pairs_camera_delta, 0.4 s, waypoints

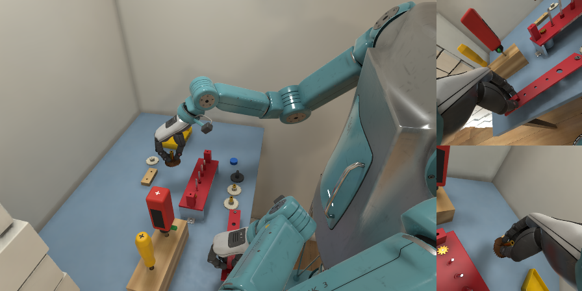R -138 33 774, 1 77 63, -99 7 -8, 7, tips 16 35 124, 23 57 124, 6 56 125. L 26 272 604, 0 77 63, 100 5 -6, 7, tips 15 -36 124, 24 -58 126, 6 -59 125. Base. Camera 657, 0 -77 -63

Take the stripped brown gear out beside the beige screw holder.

R: position x=-18 y=+52 z=+61 rotation rx=+0.0 ry=-0.2 rz=+0.3 grip=-7 thumb thumb_x=-1 thumb_y=+12 thumb_z=-4 index index_x=+0 index_y=-5 index_z=-1 middle middle_x=+0 middle_y=-7 middle_z=-3 | L: position x=+0 y=+0 z=+0 rotation rx=+0.1 ry=+0.0 rz=+0.0 grip=-7 thumb thumb_x=+3 thumb_y=-14 thumb_z=-5 index index_x=-2 index_y=+10 index_z=-4 middle middle_x=+0 middle_y=+3 middle_z=-2
